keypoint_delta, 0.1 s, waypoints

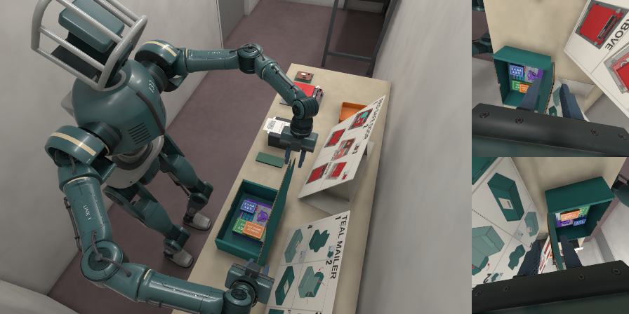R 10 830 229, 26 75 61, -92 0 38, 35. L 146 810 568, -10 96 -25, 93 0 -38, 35. Base. Camera 1833, -5 80 59, 100 6 0

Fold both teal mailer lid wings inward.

R499500500469499513534499486 L500499499467502516532501489 B500500500
